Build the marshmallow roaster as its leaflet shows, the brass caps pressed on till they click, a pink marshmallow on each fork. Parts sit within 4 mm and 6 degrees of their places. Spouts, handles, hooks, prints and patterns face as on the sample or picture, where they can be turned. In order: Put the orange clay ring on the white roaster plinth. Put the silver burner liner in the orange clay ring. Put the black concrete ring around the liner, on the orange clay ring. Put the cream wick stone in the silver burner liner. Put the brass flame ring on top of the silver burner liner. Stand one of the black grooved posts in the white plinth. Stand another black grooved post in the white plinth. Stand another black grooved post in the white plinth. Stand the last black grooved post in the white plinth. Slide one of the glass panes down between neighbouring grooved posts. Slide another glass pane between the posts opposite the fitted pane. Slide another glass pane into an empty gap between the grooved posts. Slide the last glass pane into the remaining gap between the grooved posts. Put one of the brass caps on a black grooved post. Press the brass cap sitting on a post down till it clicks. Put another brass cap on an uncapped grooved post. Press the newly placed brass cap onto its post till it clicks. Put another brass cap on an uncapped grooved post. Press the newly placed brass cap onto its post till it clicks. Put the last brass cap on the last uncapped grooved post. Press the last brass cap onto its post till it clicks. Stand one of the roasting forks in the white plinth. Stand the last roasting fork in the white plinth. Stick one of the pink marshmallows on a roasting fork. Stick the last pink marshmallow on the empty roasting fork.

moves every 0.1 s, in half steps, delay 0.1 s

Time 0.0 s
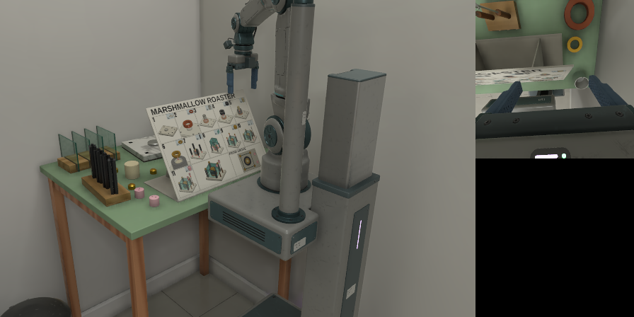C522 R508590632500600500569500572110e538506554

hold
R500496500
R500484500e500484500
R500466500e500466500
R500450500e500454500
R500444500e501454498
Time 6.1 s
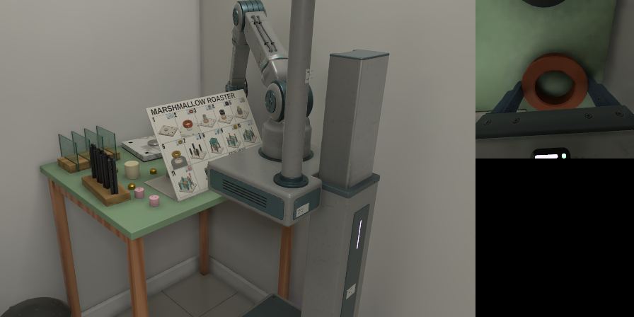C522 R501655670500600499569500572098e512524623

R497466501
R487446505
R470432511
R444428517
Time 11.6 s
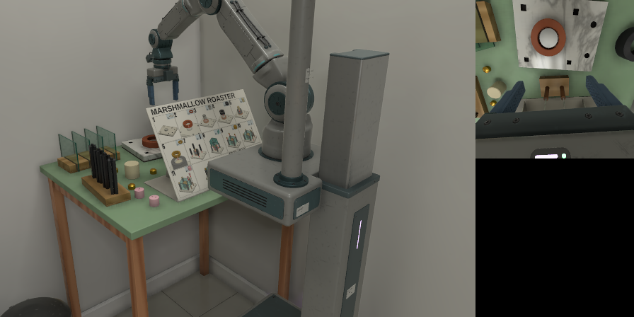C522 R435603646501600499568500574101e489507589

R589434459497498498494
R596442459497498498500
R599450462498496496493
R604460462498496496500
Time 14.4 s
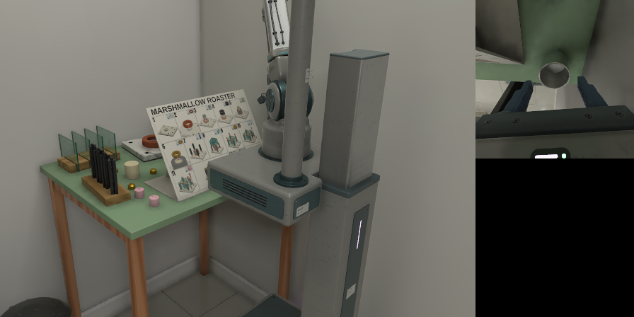C522 R546636628511599491559501581074e528498601

hold
R500512500
R500524500501500498500
R499536502
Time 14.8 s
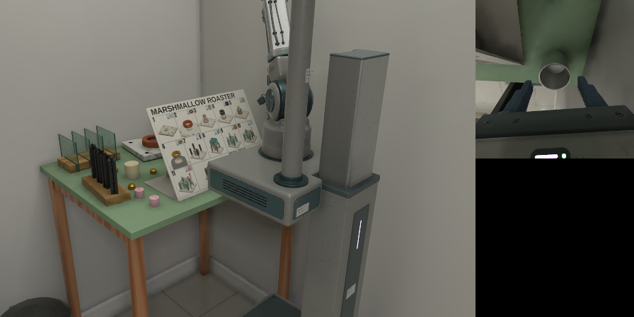C522 R546638628511599491559501581074e528498602

R499540502
R500540500
R500534500
R500524500
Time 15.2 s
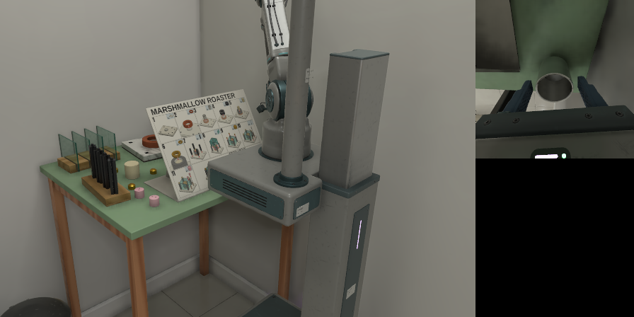C522 R546645628511599491559500581074e527503609

R500516500
hold
hold
hold
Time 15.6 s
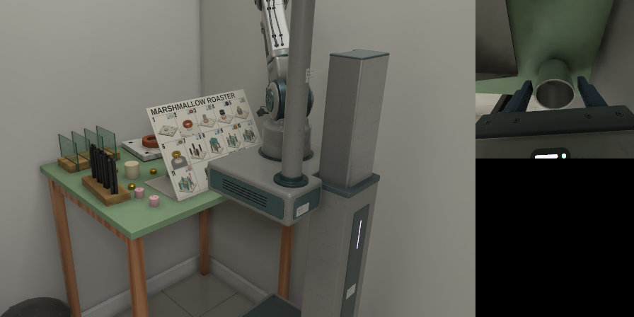C522 R546648628511599492559500581074e527506612

R500500500500500500460
R500500500500500500460
R500500500500500500460
R500500500500500500490
R500492500500500500490
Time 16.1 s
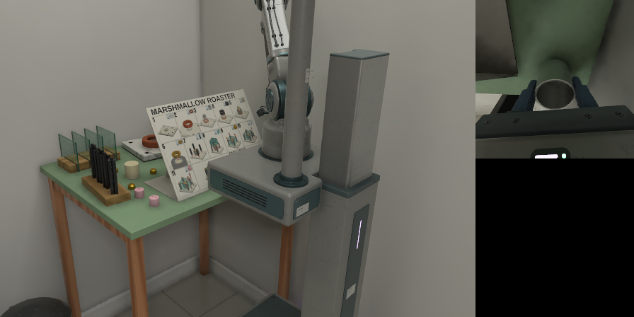C522 R546648628511599492559500581056e527506612

R500476500500500500490
R498452499e491466457
R498430499e490454437
R494410501e491444418
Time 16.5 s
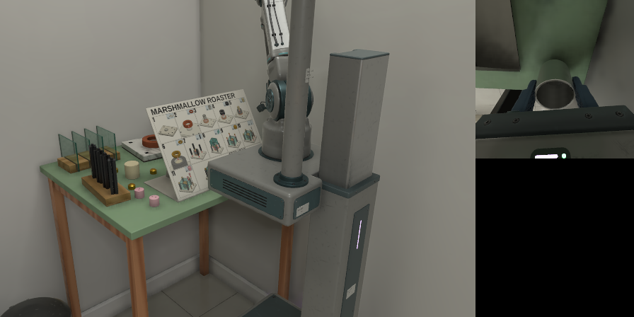C522 R546640628511599492559500581056e526500604

R491394503
R486386503
R482384502
R478384504
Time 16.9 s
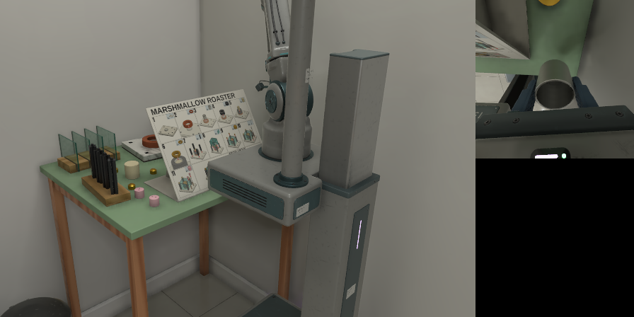C522 R544621629511599492559500581056e526491589

R473386508
R465388508
R457392509
R449396511
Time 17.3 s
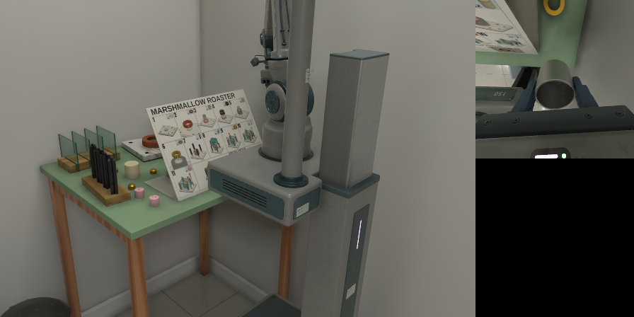C522 R538599630511599492559500581056e532484570

R439400514
R428412516
R414426519
R400450521
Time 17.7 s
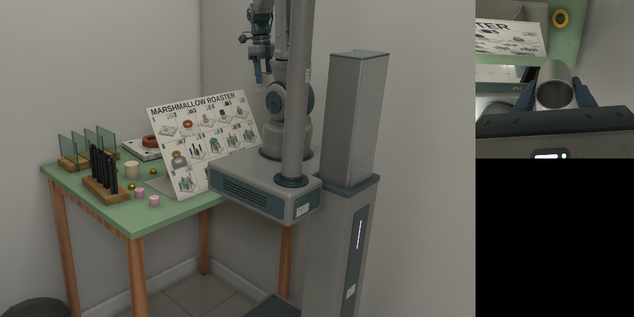C522 R525580633512599492559500581056e535482562

R391476524
R385498525
R384508524
R386514524
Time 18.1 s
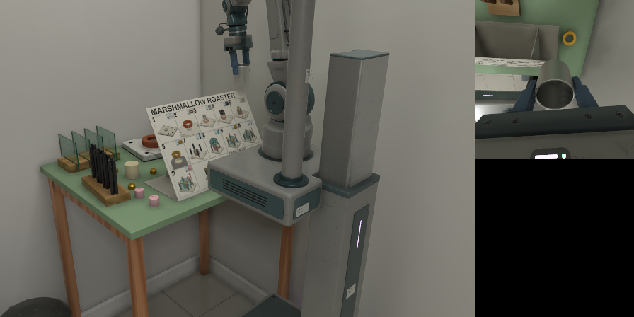C522 R501575638512599491559500581056e525484569

R386516524
R386522524
R386526524
R388532525
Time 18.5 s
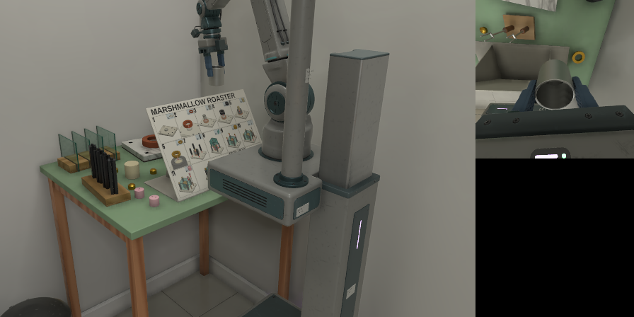C522 R478579643512599491559500581056e512490577

R391536524
R394542524
R395546522
R398552522
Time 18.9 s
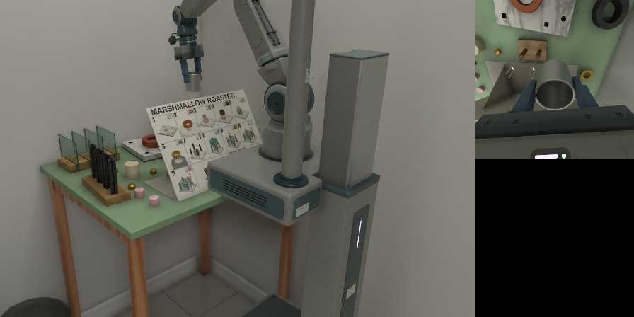C522 R456587647512599491559500580056e498499586

R402558522
R406566520
R409572520
R417580518
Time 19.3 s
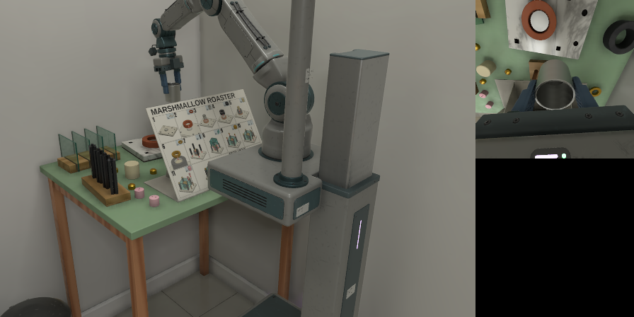C522 R439598651512599491559500580056e488510592

R427588518
R438596516
R448602512
R463600508
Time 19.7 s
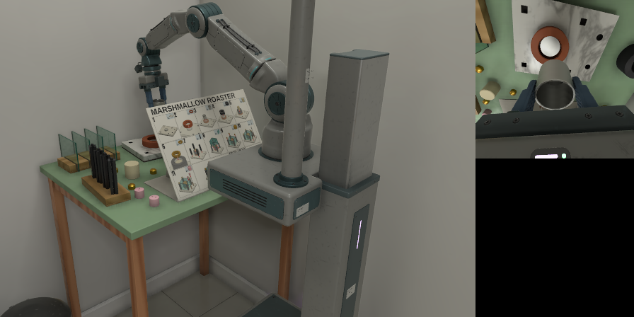C522 R425616654512599491560500580056e477527599

R479588505
R492566502
R499546502
R500526500
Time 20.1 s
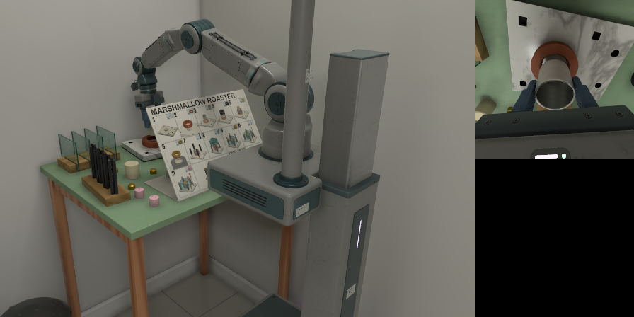C522 R421632655512599491560500580056e471539603

hold
hold
R500498500
hold
R502500501
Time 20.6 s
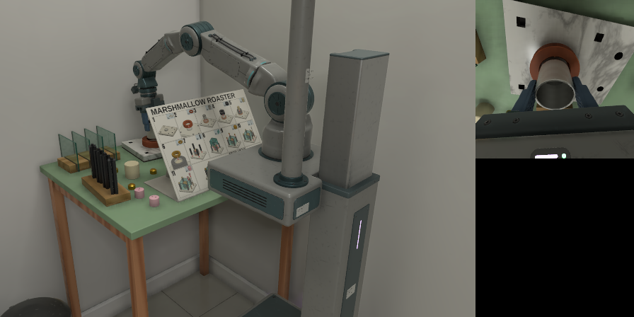C522 R421635655511599492560500580056e471541603

R502504501
R502506501
R500510500
R500508500
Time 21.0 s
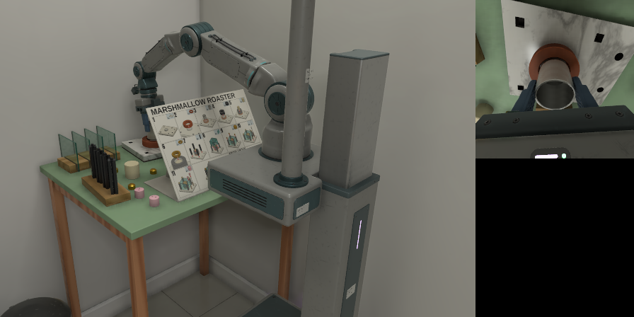C522 R421635655512599492560500580056e471541604

R500510500
R500508500
R500510500
R500510500
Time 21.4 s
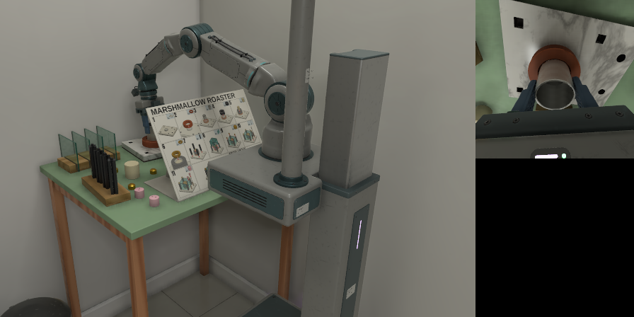C522 R421637655512599492560500580056e470543604

R500510500
R500508500
R500506500
R500504500500500500512
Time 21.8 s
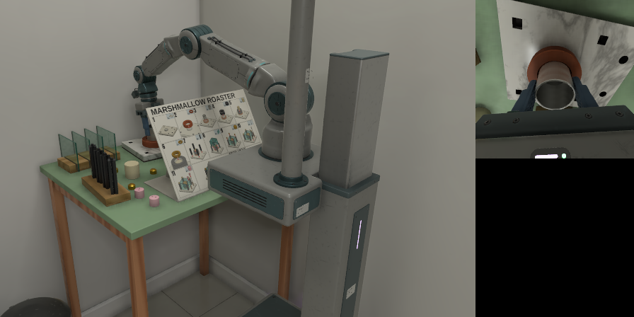C522 R421640655512599492560500580056e470544604

hold
hold
hold
R502484501
R502468501e501482488
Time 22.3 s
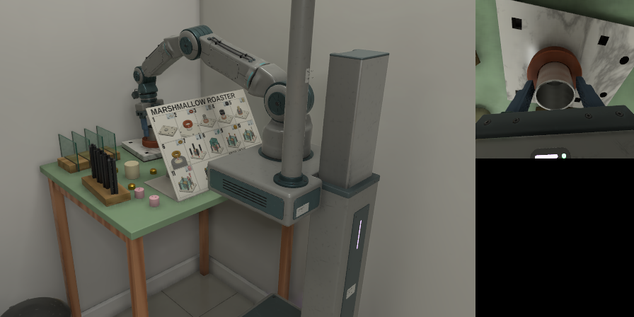C522 R421640655512599491560500580068e470544604

R505444503
R512436508502500501509
R537440528502502504500
R564456549502504504514
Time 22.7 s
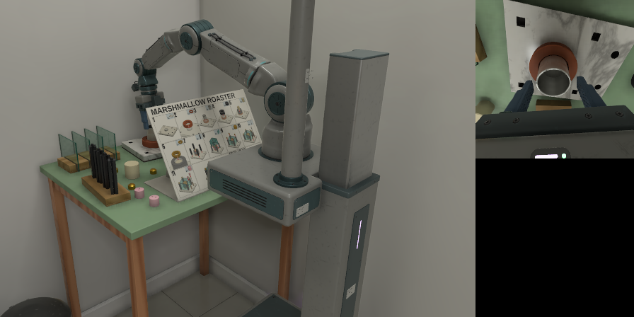C522 R422629656511599492560500580077e473536603

R580474563502506504500
R583490567504506505513
R584500565504506505500
R584504565504506505506
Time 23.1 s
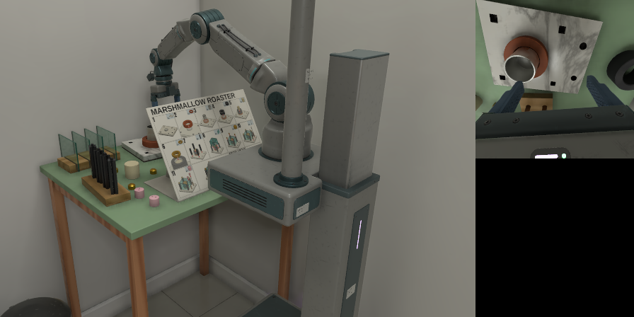C522 R438625669507600494563500578104e482530608

R585508566504506505500
R584512568505506503500
R584518565505506503500
R582522564505506503500
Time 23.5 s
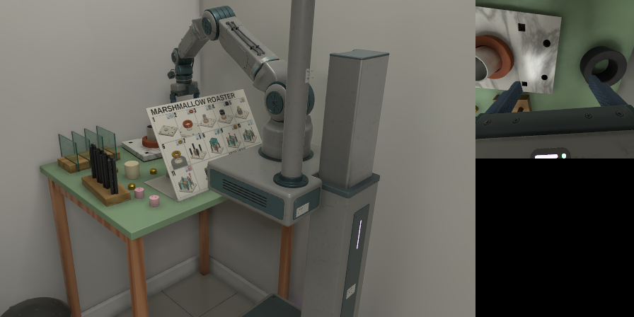C522 R455626682504600496566500575110e490530615

R581530563504506505500
R577536561504506505500
R562544548
R541544533503504502500
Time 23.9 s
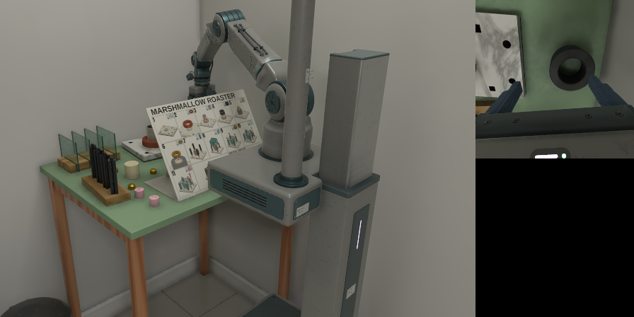C522 R468632693501600498568501573110e497533621

R519538515
R507530507
R500518500
hold
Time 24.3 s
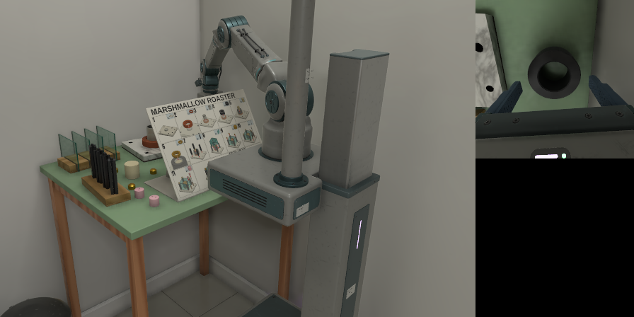C522 R474640697500600500570500572110e499538626

hold
hold
hold
R500510500
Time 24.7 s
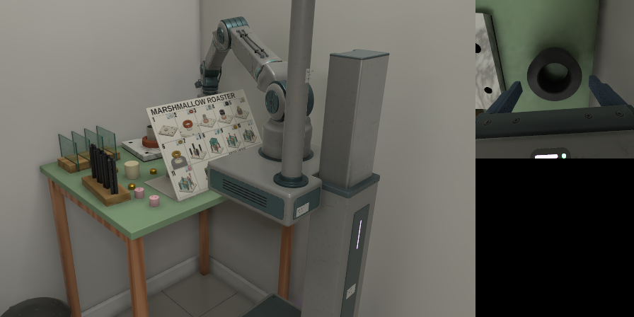C522 R474640697500600500570500572110e499538625

R500524500
R501538498
R500542500
R501540498
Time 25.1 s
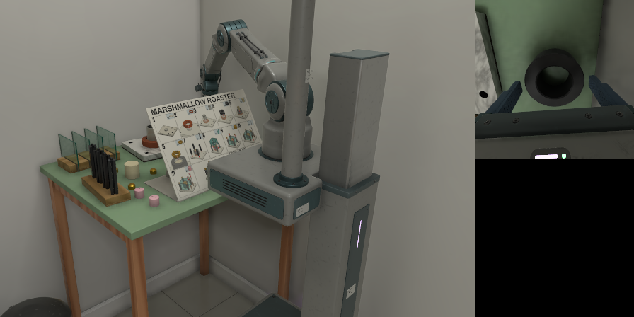C522 R474645697500600500570500572110e499541626

R500534500
R500526500
R500516500
R500508500
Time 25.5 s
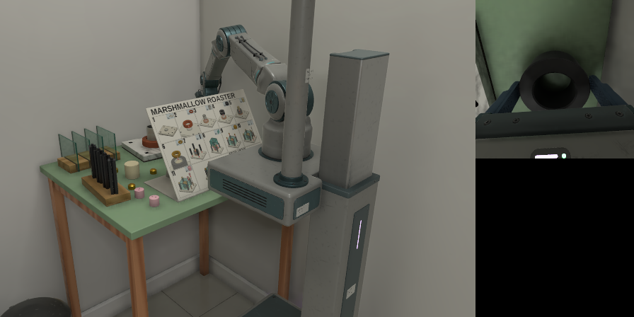C522 R474652697500600500570500572110e498545628

hold
hold
R500500500500498500460
R500500500500498500460
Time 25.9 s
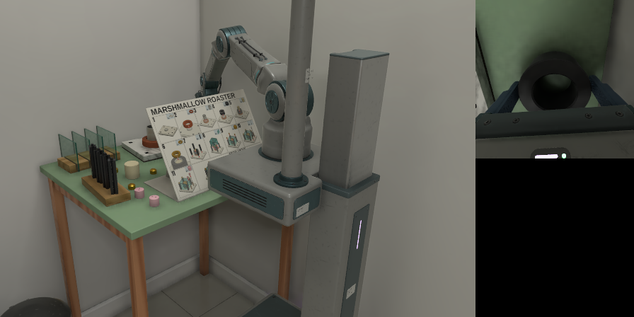C522 R474652697500600500570500572110e498546628

R500500500500500500460
R500500500500500500490
R500496500500500500490
R500484500500500500490
R498466499
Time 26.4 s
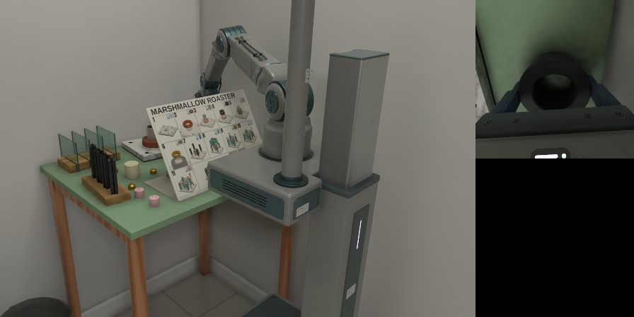C522 R474652697500600500569500572099e498546628

R492442494
R481426485
R464416471
R448416459
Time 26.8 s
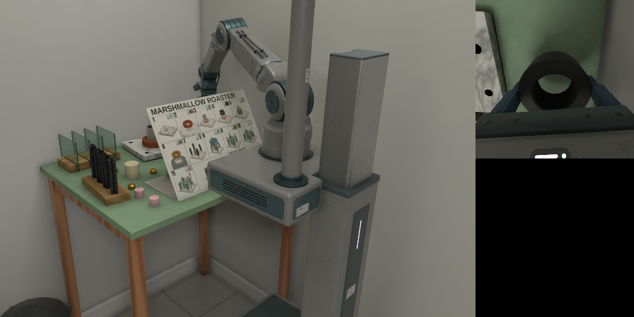C522 R470639694500600500569500572099e498536624

R436424448
R428434443e464458451
R423444439
R418452436
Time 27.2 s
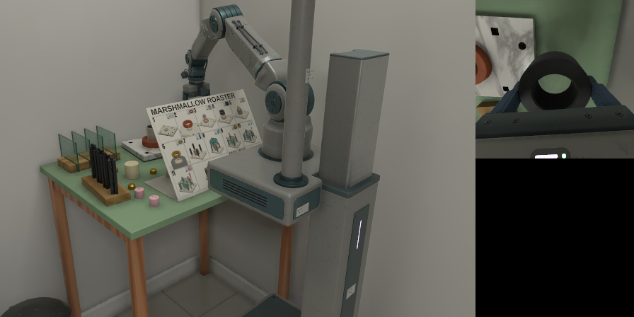C522 R459627685500600500569500572099e493528616

R417462433
R416470432
R413476433
R411482431
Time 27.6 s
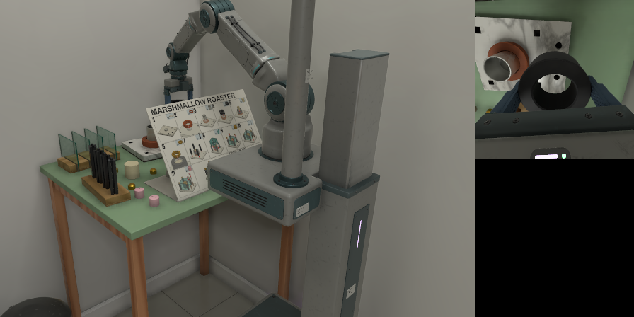C522 R442619672500600500569500572099e486523607

R411490431
R417500433
R434520447
R456538465
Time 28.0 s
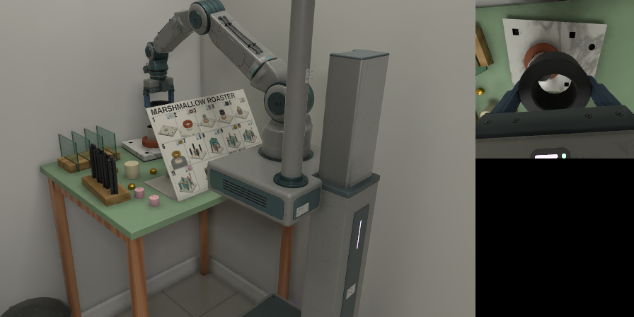C522 R425618658500600500569500572099e479524599

R480540484
R493530495
R500516500
hold
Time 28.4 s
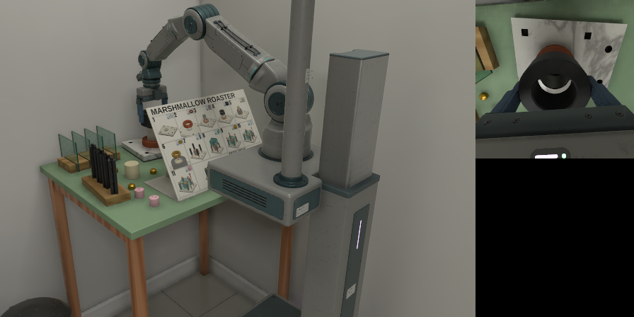C522 R421626655500600500569500572099e475528598

hold
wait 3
R502500501
R502504501
R500510500
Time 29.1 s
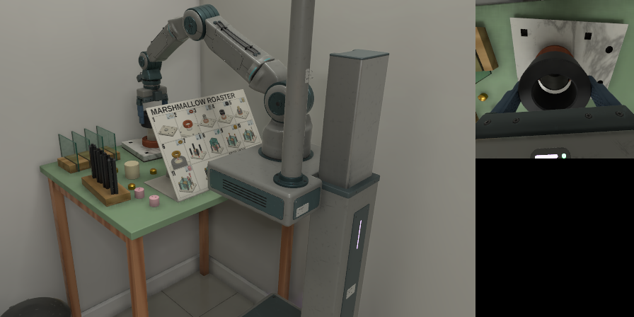C522 R421626655500600500569500572099e475528598

R500510500
R500510500
R500510500
R500510500
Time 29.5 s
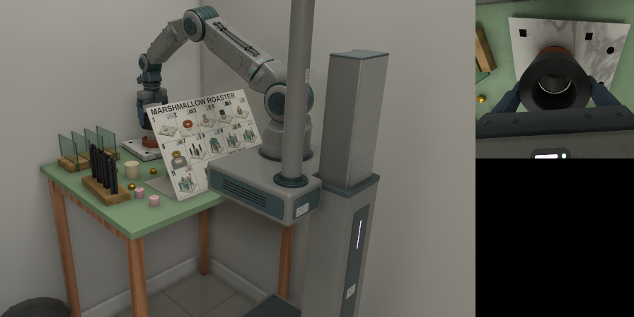C522 R421628655500600500569500572099e474530599

R500510500
R501508498
R501510498
R500508500
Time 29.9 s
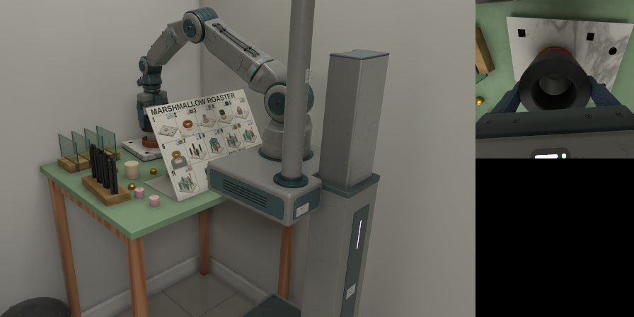C522 R421631655500600500569500572099e474530599

R500510500
R500508500
R501510498
R500510500
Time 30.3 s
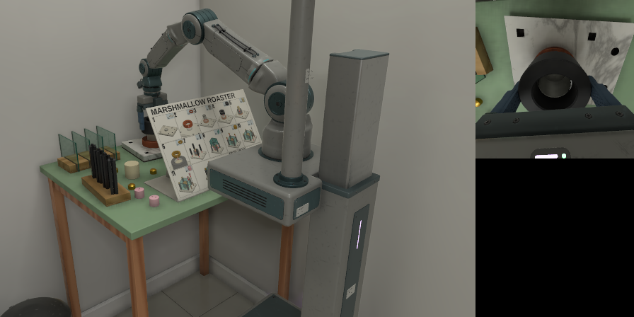C522 R421633655500600500569500572099e473532599

R502510501
R502510501
R500510500
R500510500
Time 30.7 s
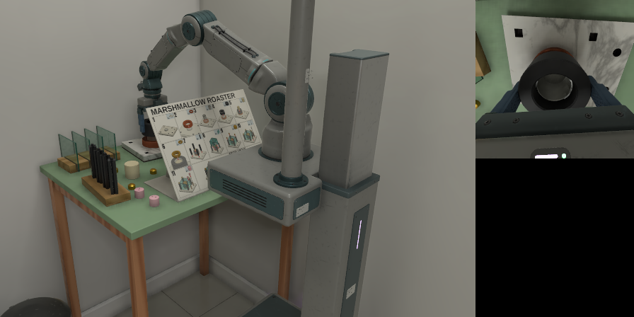C522 R421635655500600500569500572099e473533600

R500508500
R500508500
R501510498
R500510500
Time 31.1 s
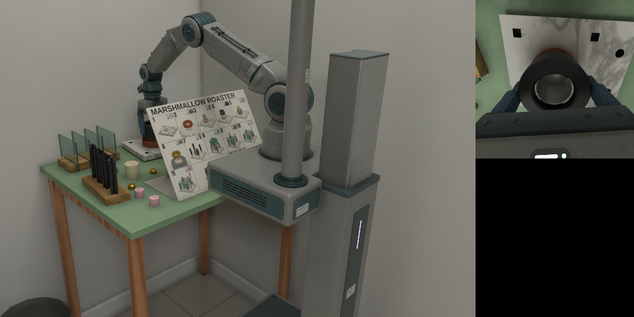C522 R421638655500600500569500572099e472534600

R500510500
R500508500
hold
R500502500500500500511
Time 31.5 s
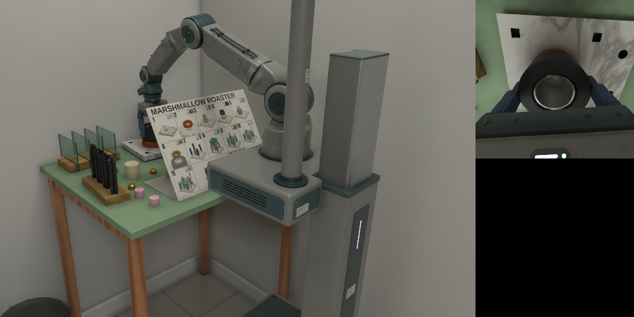C522 R421640655500600500569500572099e472535601

hold
hold
hold
hold
hold
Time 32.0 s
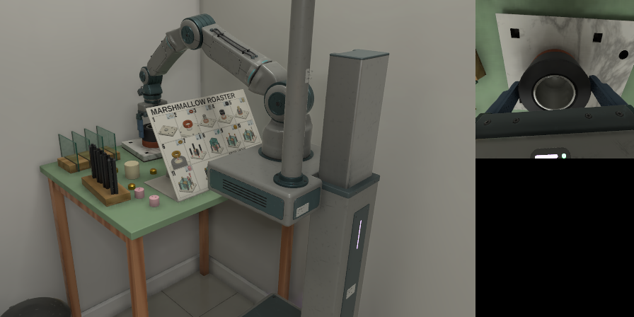C522 R421640655500600500569500572110e472535601

R501484498
R501464498
R500440490
R498432474500504500486
R493440439500508500500
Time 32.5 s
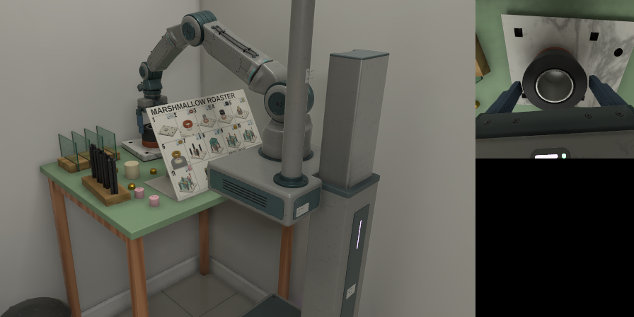C522 R421634655500600500569500572110e473532599

R490460406500510500484
R487482382498512499500
R488494377498514499485
R486504379500514500500
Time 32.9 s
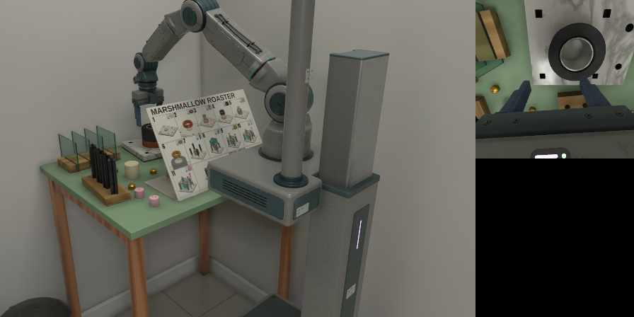C522 R419625638500600500574500568080e474520588

R487508379500514500500e489472424
R487514379500514500500
R488518380498514499500
R489526383498512499500
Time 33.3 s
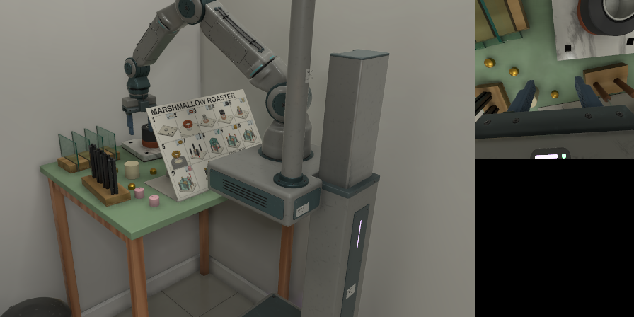C522 R417626614500600500580500560065e472514573

R490532388500512500500
R489542407500510500500
R492546434500508500500
R496542468
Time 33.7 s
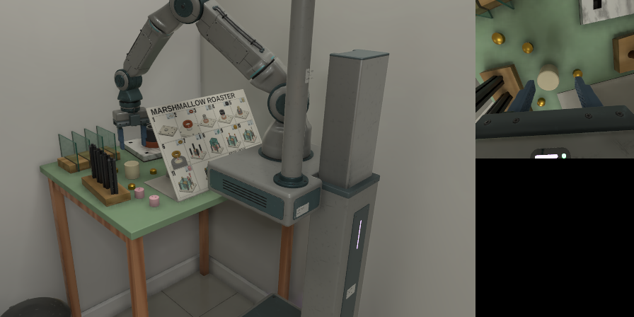C522 R415634590500600500585500552065e469514560

R499532487
R499518497
hold
hold
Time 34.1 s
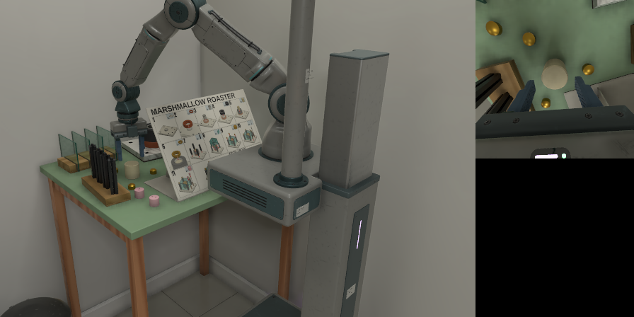C522 R414639587500600500586500551065e467516560

R502500501
hold
hold
R500510500
R500518500
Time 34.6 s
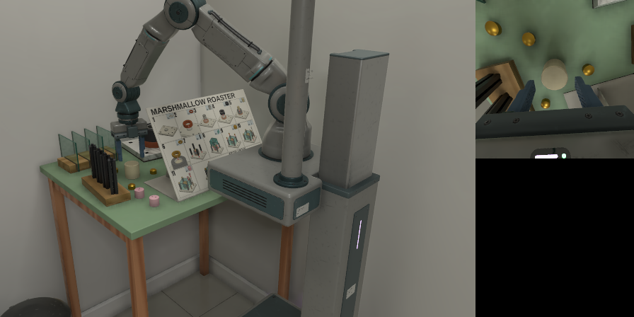C522 R414640588500600500586500551065e466517560

R500524500
R499522502
R502518501
R502512501
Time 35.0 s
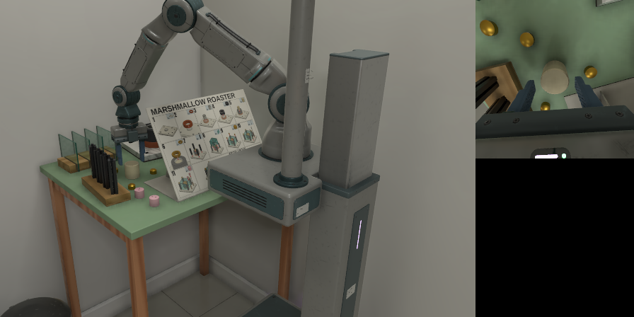C522 R414644588500600500586500551065e465519561

hold
hold
R500500500500500500460
R500500500500500500460
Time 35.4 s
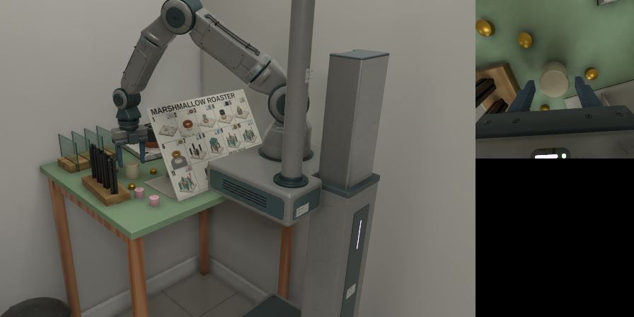C522 R414645588500600500586500551064e464520561

R500500500500500500460
R500500500500500500490
R500498500500500500490
R500484500500500500490
R501466503
